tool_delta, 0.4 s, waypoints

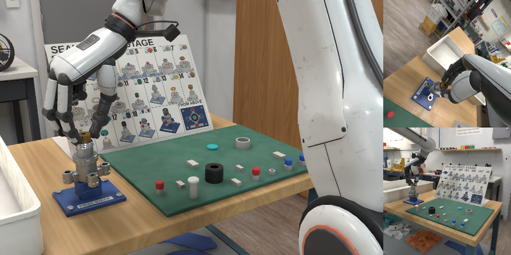R -206 262 749, -11 99 6, -79 -5 -61, 20, tips 21 45 176, 34 86 178, 9 85 178, -14 58 83, -30 58 75. Base. Camera 406, 0 32 95, 100 0 0

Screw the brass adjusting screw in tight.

R501501500509495571486t502503499i500499500m500499500r500501502l501499501 B500500500
